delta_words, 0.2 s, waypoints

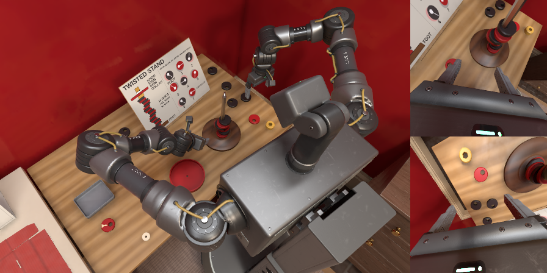R 233 1023 859, 0 100 0, -82 0 -57, 110. L -37 1058 630, 29 75 59, 89 0 -45, 76. Base. Camera 1210, -1 86 51, 100 1 0

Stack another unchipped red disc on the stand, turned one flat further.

R right 0 L left 54 down 8 near 32 tipnear 3 cw 11 tipleft 2 B500500500
